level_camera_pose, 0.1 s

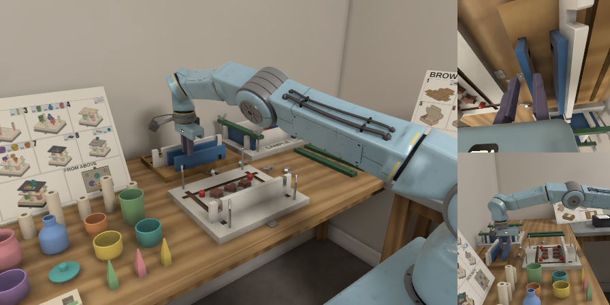R -132 371 910, -1 100 1, -58 -2 81, 22. Camera 1251, 0 39 92, 100 1 0
R467593477499600501442498581022

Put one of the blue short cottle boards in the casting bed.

R467596477
